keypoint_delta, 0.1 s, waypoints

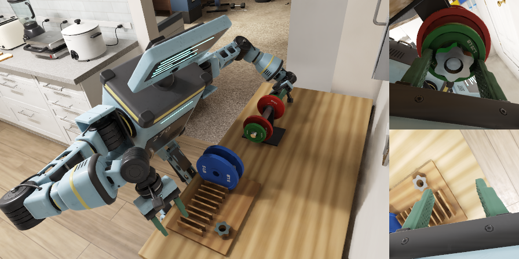R -144 673 453, 31 93 -19, -75 12 -64, 63. L 288 785 1155, -51 1 -86, 62 -69 -38, 63. Base. Camera 884, -8 62 78, 99 13 0

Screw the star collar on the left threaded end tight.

R501500501 L500501499518543489480456511 B500499500
